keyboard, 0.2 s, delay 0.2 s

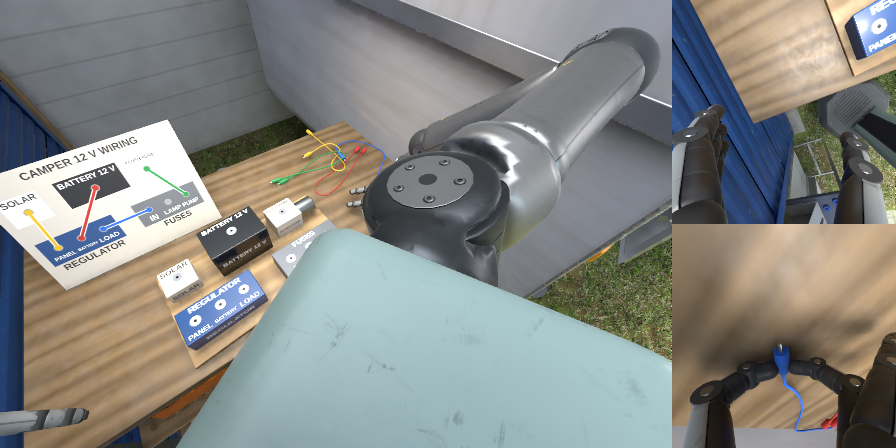R 145 674 558, -12 95 28, -97 -18 19, 8, tips 0 -15 128, 23 103 128, 0 11 130, -23 103 128. L -442 459 0, -15 99 7, 98 15 11, 126, tips 0 76 145, 23 -74 147, 0 -74 147, -23 -74 147. Base. Head -63 54. Camera 679, 0 81 59, 100 0 0

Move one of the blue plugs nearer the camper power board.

R> z2 thumb 0 -2 1 middle 0 4 1
